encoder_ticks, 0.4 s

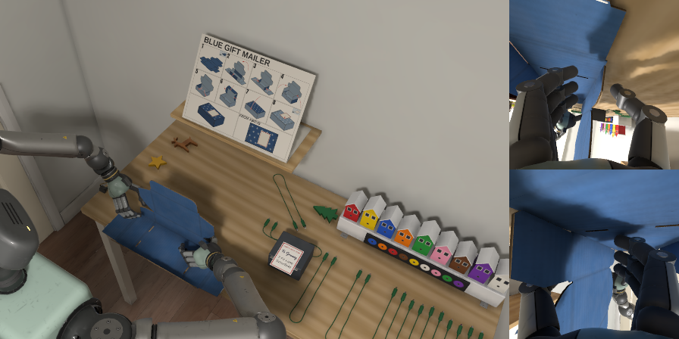R joints 78 53 -116 104 -3 7 -30, 561 -82 819, 34 77 -53, -93 34 -11, 55, tips 0 -37 145, 23 35 146, 0 36 146, -23 36 146. L joints 96 48 -121 90 -34 30 -28, 570 173 832, 1 -61 -79, 98 15 -10, 45, tips 0 32 145, 23 -30 147, 0 -30 146, -23 -30 146. Torso joints 687. Base. Camera -123 -682 2243, 57 32 -75, 52 -85 3
2940,2655,732,3231,2013,2125,1707,55,0,-37,145,23,35,146,0,36,146,-23,36,146,3138,2592,666,3074,1658,2385,1726,45,0,32,145,23,-30,147,0,-30,146,-23,-30,146,687,0,0,2048

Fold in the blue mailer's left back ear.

2923,2647,726,3223,2028,2108,1689,53,0,-35,145,23,44,149,0,36,146,-23,36,146,3131,2582,675,3080,1661,2369,1740,45,0,32,145,23,-30,146,0,-30,146,-23,-31,146,686,0,0,2048
